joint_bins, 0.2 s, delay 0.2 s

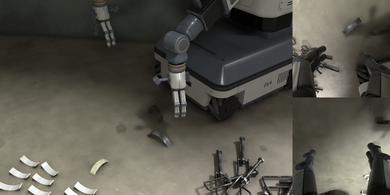R joints 13 73 72 0 -73 -103, 511 -272 279, 0 1 -100, 0 100 1, 126, tips 0 -75 146, 12 74 147, -12 74 147. L joints 5 61 71 -5 -60 60, 480 227 181, 1 8 -100, -46 -89 -7, 82, tips 0 54 146, 12 -46 147, -12 -46 147. Torso joints 155. Camera 1097 1003 891, -44 -70 -56, -84 55 -3

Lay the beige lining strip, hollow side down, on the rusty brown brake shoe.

130 128 128 128 128 126 255 128 128 128 128 128 128 128 128 128 124 130 137 124 128 105 105 128 123 128 128 134 128 128 134 128 128
